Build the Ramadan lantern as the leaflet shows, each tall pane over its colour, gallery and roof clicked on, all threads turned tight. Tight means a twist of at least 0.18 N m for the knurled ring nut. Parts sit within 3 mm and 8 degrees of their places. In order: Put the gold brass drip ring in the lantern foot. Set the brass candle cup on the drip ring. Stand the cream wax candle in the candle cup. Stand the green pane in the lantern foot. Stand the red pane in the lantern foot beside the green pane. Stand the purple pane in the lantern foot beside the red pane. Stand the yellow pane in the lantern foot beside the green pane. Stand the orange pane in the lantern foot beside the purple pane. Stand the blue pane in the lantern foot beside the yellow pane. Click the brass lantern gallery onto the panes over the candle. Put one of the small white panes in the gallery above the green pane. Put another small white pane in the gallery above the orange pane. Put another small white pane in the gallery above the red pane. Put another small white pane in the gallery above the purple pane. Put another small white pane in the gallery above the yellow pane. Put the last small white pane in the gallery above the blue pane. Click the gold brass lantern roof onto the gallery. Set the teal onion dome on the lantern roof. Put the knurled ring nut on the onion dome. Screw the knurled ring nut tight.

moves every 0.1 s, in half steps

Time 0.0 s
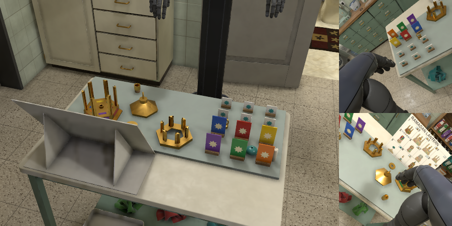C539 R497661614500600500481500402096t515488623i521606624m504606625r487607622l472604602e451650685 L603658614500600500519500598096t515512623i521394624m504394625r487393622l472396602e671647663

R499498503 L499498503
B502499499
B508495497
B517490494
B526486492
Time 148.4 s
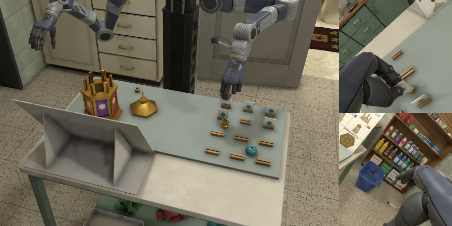C539 R368704614489590459477457413096t515488623i521606624m504606625r487607622l472604602e418723693 L553709535497600500537501593000t515458624i523447625m506448625r491460558l479459553e621658617

L403458515500510504500e479480440
L402460513500510504500e478478438
L401462514500510504500r500499499l500499499e471474433
L399464515500510504500e464476430
L399466515500510504500e459482429
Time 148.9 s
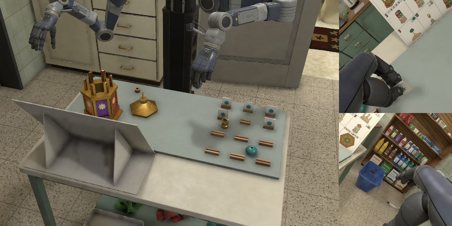C539 R368704614489590459477457413096t515488623i521606624m504606625r487607622l472604602e419723693 L525699539494600501546502589000t515458624i523447625m506448625r490458556l478458551e613652599

L401466514499510506500r500498499e450478430
L401468514499512506500e441476431
L399470515500512504500
L399472515500510504500
L399472515500510504500e426478440
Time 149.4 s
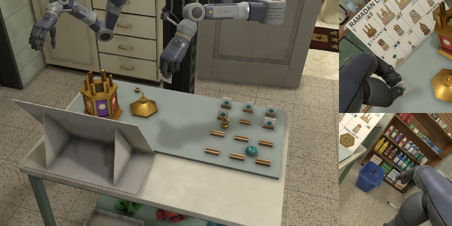C539 R368704614489590459477457413096t515488623i521606624m504606625r487607622l472604602e419723693 L497691543490599502554504584000t515458624i523447625m506448625r490457556l478458551e597646581

L399472515500510504500
L399474515499510506500
L399476515499512506500e414488456
L398478514500512504500e411484463
L398478514500510504500
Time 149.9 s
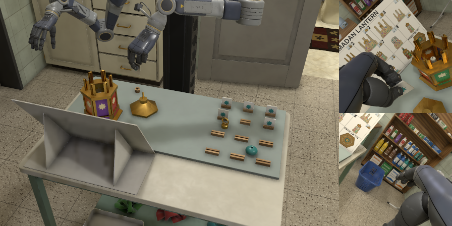C539 R368704614489590459477457413096t515488623i521606624m504606625r487607622l472604602e419723693 L469684547487599504563506578000t515458624i523447625m506448625r490457556l478458551e574641568

L399480515500510504500
L406484516500510504500
L417488514500508504500e424498488
L434494510499506503500e437496494
L453502508499506503500e456502497
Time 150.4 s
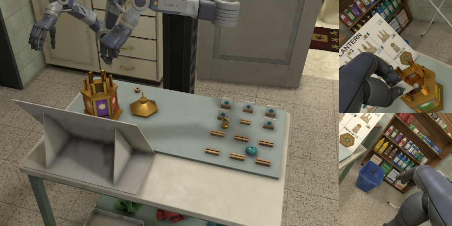C539 R368704614489590459477457413096t515488623i521606624m504606625r487607622l472604602e419723693 L445681551485599505568506573000t515458624i523447625m506448625r490457556l478458551e552641564

L477508505e477508498
L492508502
L501504502499500503500
hold
Lt507455468i494524486
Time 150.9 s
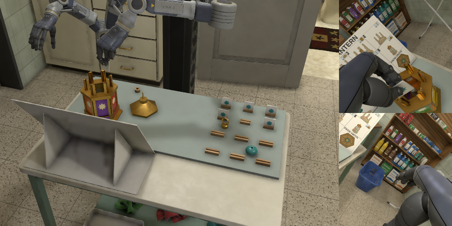C539 R368704614489590459477457413096t515488623i521606624m504606625r487607622l472604602e419723693 L443683551484599505569507572000t515458624i523447625m506448625r490457556l478458551e549642563

hold
L503502501
L506506501501504502500i494523487m497526481
L507510503499506503500
L507510503499504503500
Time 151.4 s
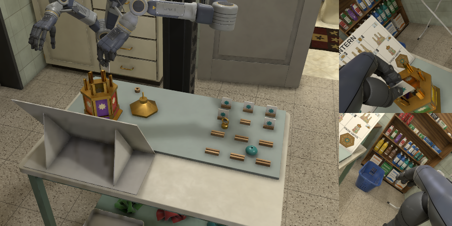C539 R368704614489590459477457413096t515488623i521606624m504606625r487607622l472604602e419723693 L443685551483598506571508570000t515458624i523447625m506448625r490457556l478458551e550644563

L505510504501504502500
L504508502
L503508501
L503508501
L503506501
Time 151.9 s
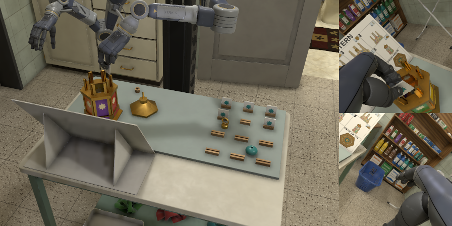C539 R368704614489590459477457413096t515488623i521606624m504606625r487607622l472604602e419723693 L444687552482598507572508569000t515458624i523447625m506448625r490457556l478458551e551646563

L506504499
L506504499497500499500
L501504502494500494500
L499506506491500489500
L497510507487498487500
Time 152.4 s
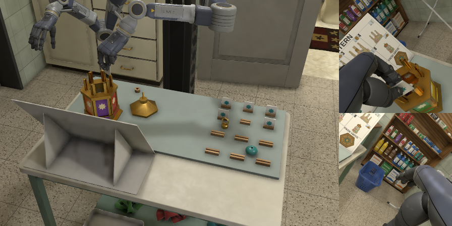C539 R368704614489590459477457413096t515488623i521606624m504606625r487607622l472604602e419723693 L444689552488599502572508569000t515458624i523447625m506448625r490457556l478458551e549645563

L499510506488498488500
L500506504494500494500t507455470m497527481
hold
hold
hold
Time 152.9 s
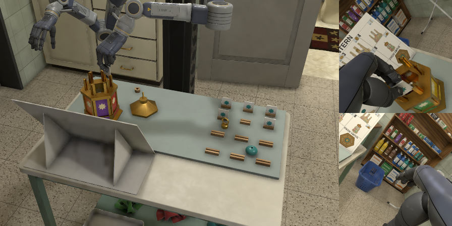C539 R368704614489590459477457413096t515488623i521606624m504606625r487607622l472604602e419723693 L443690552491600498572508569000t515458624i523447625m506448625r490457556l478458551e546643563

L502508503496500498500
L500518504495500496500e491496501
L499524503
L501524502
L504522502
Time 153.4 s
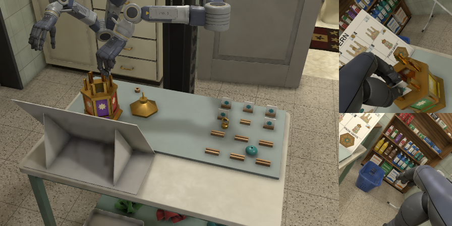C539 R368704614489590459477457413096t515488623i521606624m504606625r487607622l472604602e419723693 L443696552493600496572508568000t515459624i523447625m506448625r490457556l478458551e545644563

L504516502
L504514502
L501510502
L501506502
L504504502t504464480i496518491m498521487
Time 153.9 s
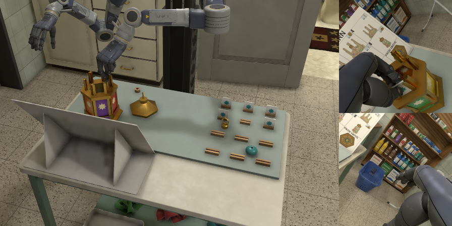C539 R368704614489590459477457413096t515488623i521606624m504606625r487607622l472604602e419723693 L443699553493600495572508568000t515459624i523447625m506448625r490457556l478458551e544646563

L504502502t501487495i499506497m499508496
L503502501t500501500i500499500m500499500
Lt500502500i500498500m500498500
Lt500502499i500497500m500497500
Lt500503499i500496500m500496500
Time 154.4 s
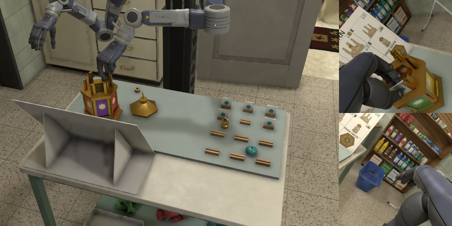C539 R368704614489590459477457413096t515488623i521606624m504606625r487607622l472604602e419723693 L443700553493600495572508568002t515462624i524444625m506445626r490457556l478458551e544647563

Lt500511500i500489500m500490500r500502504l500502504
Lt500509500i500492500l500501503
Lt500506501r500502507l501502505
Lr500500504l500501502
Lr500500504l500500502
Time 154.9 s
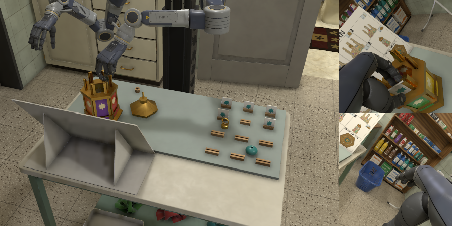C539 R368704614489590459477457413096t515488623i521606624m504606625r487607622l472604602e419723693 L443700553493600495572508568021t515471624i524435625m506435626r490459563l478460556e544647563

Lm500500499l500500502
L504494502r500500502
L504486502r500500502
L503472501l500500502
L503460501t500498500i500501500m500501500r500501501l501501502e500476504
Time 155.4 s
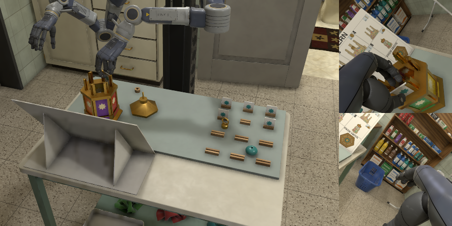C539 R368704614489590459477457413096t515488623i521606624m504606625r487607622l472604602e419723693 L443696552493600495572508568021t515471624i524435625m506435625r490459566l478460558e545645563

L512458500t501496499
L527464498500498500500t500499500i500500501m500500501
L554478493500494500500i500501500m500501500
L583488489502492499500e570490506
L602498486502492499500m500501500e587492512
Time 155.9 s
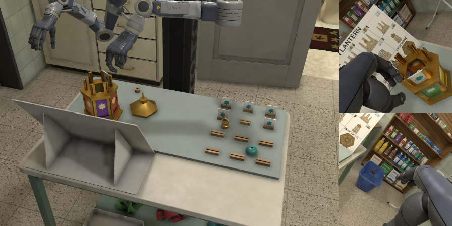C539 R368704614489590459477457413096t515488623i521606624m504606625r487607622l472604602e419723693 L456689550494600496569507572018t515470624i523437625m506437625r490460566l479461559e555641564

L608504485501490497500e593498518
L608510485501490497500e595506524
L605512484502490499500e594508531
L605514484502490499500e590518536
L607516486502490499500e590544539
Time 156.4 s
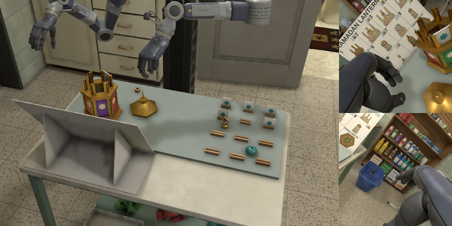C539 R368704614489590459477457413096t515488623i521606624m504606625r487607622l472604602e419723693 L485692545495600496562506578018t515470624i523437625m506437625r490460566l479461559e581642571

L607518486501490497500
L607518483501490497500
L605518484502490499500
L604520485502490499500e570518567
L604520485501490497500e562514570
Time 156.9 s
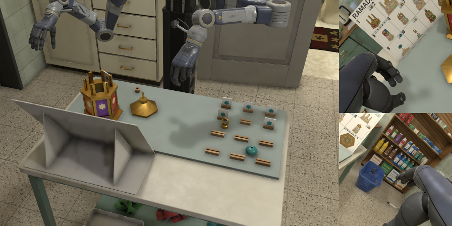C539 R369704614489590459477457413096t515488623i521606624m504606625r487607622l472604602e419723693 L514698540497600496554505584018t515470624i523437625m506437625r490460566l479461559e604652587

L607520486501490497500e558518575
L605522484502490499500e547522572
L605522484502490499500e539522570
L604522485502490499500e533520569
L604524485502490499500e528518565
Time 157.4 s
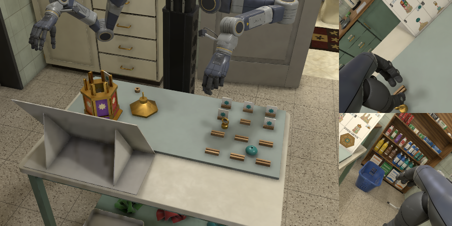C539 R369704614489590459477457413096t515488623i521606624m504606625r487607622l472604602e418723693 L543704535498600497546503589018t515470624i523437625m506437625r490460566l479461559e617657607

Re499498498 L604524485501490497500e521520560
L604524485501490497500e517520555
Re502496499 L604526485502490499500e511520548
L604528485502490499500e508524544
L604526485502490499500e505520535
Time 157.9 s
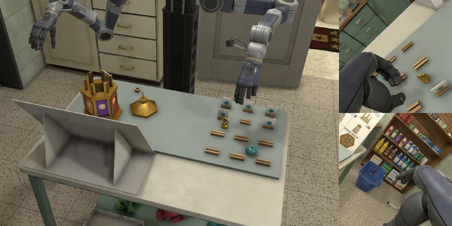C539 R369703614489590459477457413096t515488623i521606624m504606625r487607622l472604602e419722693 L572711530499600499538502592018t515470624i523437625m506437625r490460566l479461559e622663621

L602530486502490499500e503522528
L598530487501490497500e502520522
L590528487501490497500e501518516
L575528489500492500500e498520504
L559526492500494500500e498518504
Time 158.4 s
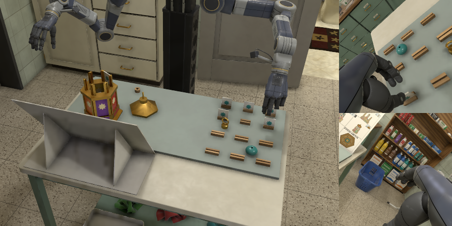C539 R369704614489590459477457413096t515488623i521606624m504606625r487607622l472604602e419723693 L596720526499600500530501595018t515470624i523437625m506437625r490460566l479461559e622669626

L536522497e498512501
L516518499
L504510502
hold
hold
hold
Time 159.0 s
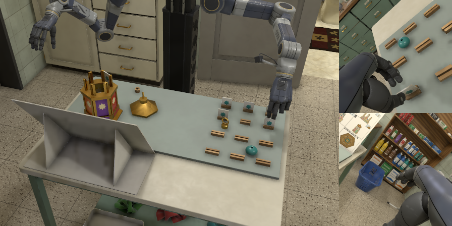C539 R369704614489590459477457413096t515488623i521606624m504606625r487607622l472604602e418723693 L599723526500600500529500596018t515470624i523437625m506437625r490460566l479461559e621671627

hold
hold
L498498501
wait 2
L498508501
L497522502499498498500
L497530502
L499530503500500500500t500496500i500504500m500504500
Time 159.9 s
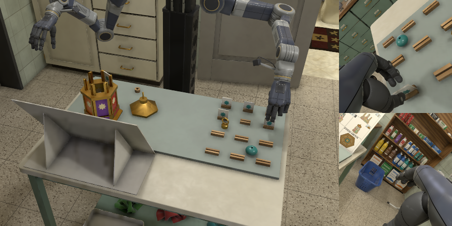C539 R369704614489590459477457413096t515488623i521606624m504606625r487607622l472604602e418723693 L598727525501600499529500596018t515470624i523437625m506437625r490460566l479461559e621673627

L501524502t500495500m500505500
L501514502t500495500i500505500m500505500
L499506503t500495500i500505500m500506500
L499504503t500495500i500505500m500505500
Lt500495500i500505500m500506500
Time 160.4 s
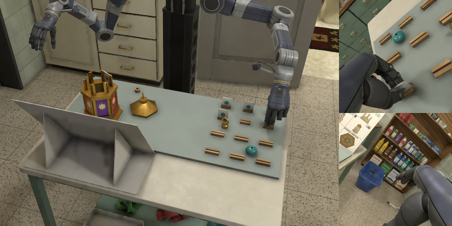C539 R369704614489590459477457413096t515488623i521606624m504606625r487607622l472604602e418723694 L598732525500600500529500596003t515463625i524444625m506445626r490460566l479461559e620676627

Lt500495500i500505500m500505500
Lt501491496i499504498m500505497
Lt504471485i497513493m499513491r500500498l500499498
Lt507456471i495520488m498521485r500500497l500500497
Lt508454467i494523487m497523484l501500497
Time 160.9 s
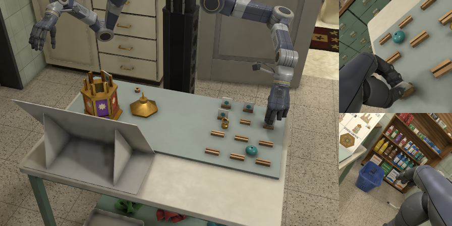C539 R369704614489590459477457413096t515488623i521606624m504606625r487607622l472604602e418723693 L598732525500600500529500596000t516459624i524447625m508447625r490460564l479461558e620676626

L499494503t507455468r500500497l501499498
L499488503i494524487m497524484r500500497l501499498
L499480503t508456469r500500497l500500498
L499472503r500500497l500500498e503482498
L488468503e505474497
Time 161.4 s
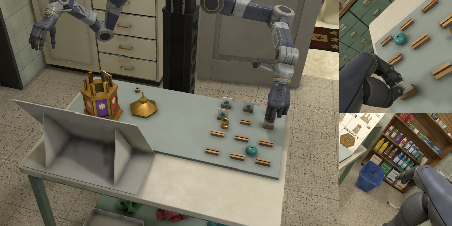C539 R369703614489590459477457413096t515488623i521606624m504606625r487607622l472604602e419723693 L598728525500600500529500596000t515458623i524447625m507447625r491460560l479460554e621674627

L466466502500502500500r500499497l500499498
L439464504501506502500
L419460505499508503500
L404460505499508503500r499499499l500499499e501476478
L399460508499508503500e498470466
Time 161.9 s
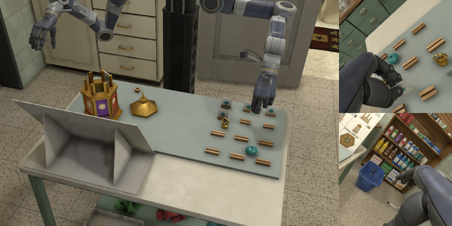C539 R369704614489590459477457413096t515488623i521606624m504606625r487607622l472604602e419723693 L581718526499600499534501594000t515458623i524447625m507447625r490459557l479459552e621668623

L399462508499508503500e495472461
L399464508500508504500r500499499e492478456
Re501498497 L398464506500508504500e488480451
L398466506500508504500e483484445
L400466505499510503500e482476443
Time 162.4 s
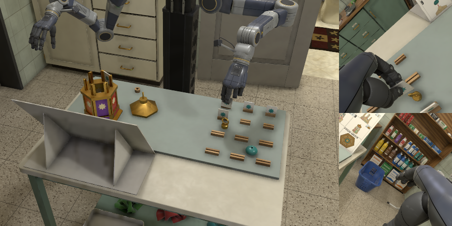C539 R369703614489590459477457413096t515488623i521606624m504606625r487607622l472604602e419723693 L553708528496600500541502591000t515458623i524447625m507447625r490458556l478458551e618662611

L401468507499510503500
L396466507500508504500
L396466507500508504500e464476433
L398468506499508503500
L401468507499508503500
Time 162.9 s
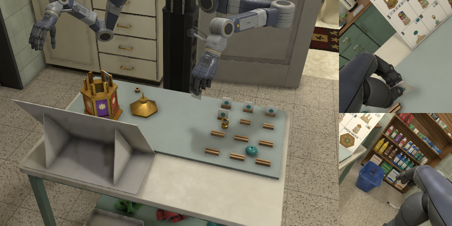C539 R369703614489590459477457413096t515488623i521606624m504606625r487607622l472604602e419723693 L525700530493600500548503588000t515458623i524447625m507447625r490458556l478458551e609655593

L399470508500508504500e446480435
L398470506499508506500e441478438
L398470506499508503500e434478439
L398470506499510503500e427482442
L398472506500510504500e420484446
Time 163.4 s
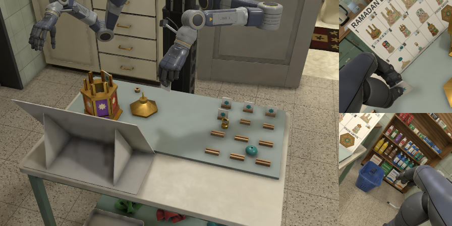C539 R368704614489590459477457413096t515488623i521606624m504606625r487607622l472604602e419723693 L496692532491600501555504583000t515458623i524447625m507447625r490458556l478458551e592649576

L398472506500508504500e420482453
L399472508499508503500
L399474508499508503500
L398474506499508506500e413492469
L398476506499508506500e410488476
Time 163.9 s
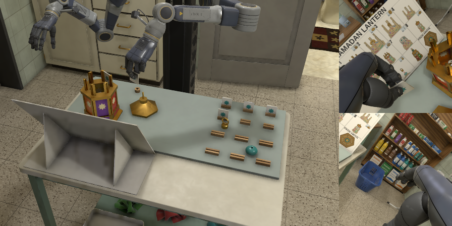C539 R368704614489590459477457413096t515488623i521606624m504606625r487607622l472604602e419723693 L468685534488599503561505579000t515458623i524447625m507447625r490458556l478458551e568646566

L398478506500508504500e407488482
L396480507500508504500
L398482506499508503500
L403486506499508503500
L417494506500508504500e418504504
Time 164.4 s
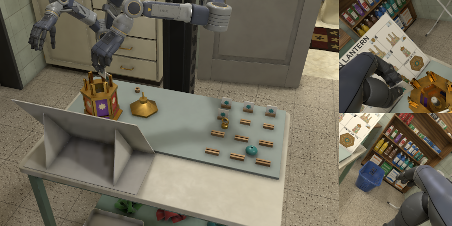C539 R368704614489590459477457413096t515488623i521606624m504606625r487607622l472604602e419723693 L439680536486599505567506574000t515458623i524447625m507447625r490458556l478458551e542645563

L433502506500506504500e436504507
L457508503498504504500
L480514503
L496512500
hold
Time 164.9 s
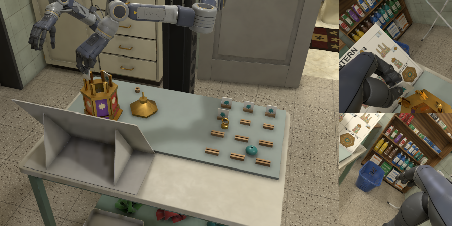C539 R368704614489590459477457413096t515488623i521606624m504606625r487607622l472604602e419723693 L428683536484599505569508572000t515458623i524447625m507447625r490458556l478458551e532646564

hold
hold
Lt509456470i494524486m497524483r500499499
hold
L506498501
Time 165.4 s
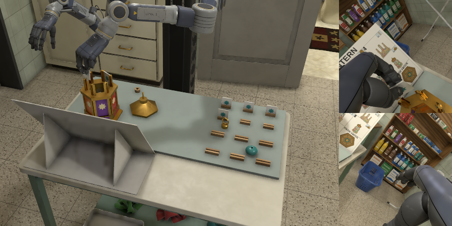C539 R368704614489590459477457413096t515488623i521606624m504606625r487607622l472604602e419723693 L428683536484599505569508572000t515458623i523447625m506447625r490457556l478458551e532646564

hold
L506498501
hold
hold
L504506502501502502500
L504512502
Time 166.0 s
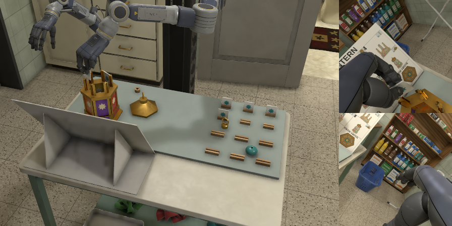C539 R368704614489590459477457413096t515488623i521606624m504606625r487607622l472604602e419723693 L428683536484599505570508571000t515458623i523447625m506447625r490457556l478458551e533647564

L504512502501502502500
L504510502
L503508501
L503508501
L503506501
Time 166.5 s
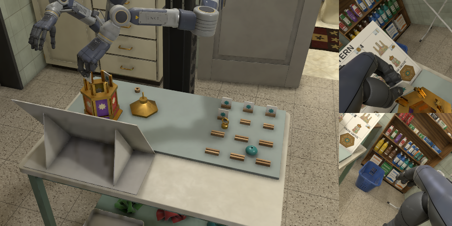C539 R368704614489590459477457413096t515488623i521606624m504606625r487607622l472604602e419723693 L428686536483598506570508571000t515458623i523447625m506447625r490457556l478458551e534649564

L504506502
L506504499
L506504499
L503504501495500496500
L500508504491500489500t508457471i494525486
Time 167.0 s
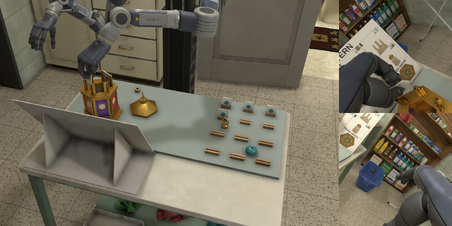C539 R368704614489590459477457413096t515488623i521606624m504606625r487607622l472604602e419723693 L429688536484599505570508570000t516458623i523447625m506447625r490457556l478458551e534650564

L497510507487500487500
L499510506488500488500
L500506504493500493500
hold
hold
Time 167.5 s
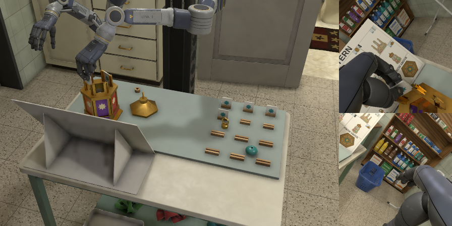C539 R368704614489590459477457413096t515488623i521606624m504606625r487607622l472604602e419723693 L428690537492600497571508570000t516458623i524447625m506447625r490457556l478458551e530648565

hold
L502508503497500499500e498498501
L500518504496500498500e489498502
L500524504
L502526503499500498500
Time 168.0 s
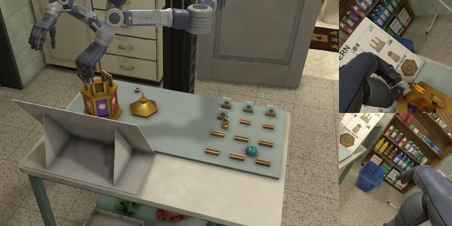C539 R368704614489590459477457413096t515488623i521606624m504606625r487607622l472604602e419723693 L428694537493600495571508570000t515458623i524447625m506447625r490457556l478458551e529648565

L504522502
L502518503
L504514502
L503510501
L503506501
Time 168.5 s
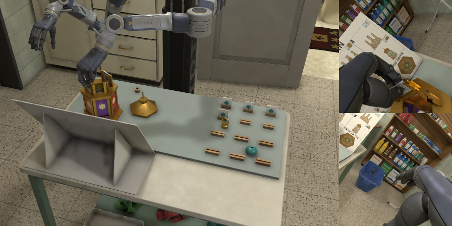C539 R368704614489590459477457413096t515488623i521606624m504606625r487607622l472604602e419723693 L428699537494600495571508570000t515458623i524447625m506447625r490457556l478458551e529650565

L502504503t505465480i495519490m498519488
L504502502t501487495i498507497m499507496
Lt500501500i500499500m500499500
Lt500502500i500498500m500498500
Lt500503500i500497500m500497500
